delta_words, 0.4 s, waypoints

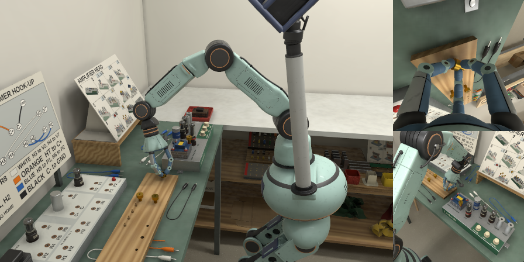R -143 763 1253, 25 91 -32, 58 -40 -71, 12, tips 0 -16 147, 11 6 145, -11 6 145. Base. Camera 1668, -1 42 91, 100 1 0

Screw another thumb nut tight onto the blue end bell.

R right 1 up 22 near 2 tipaway 1 tipleft 2 close 12t500508496i498495498m501497499 B500500500
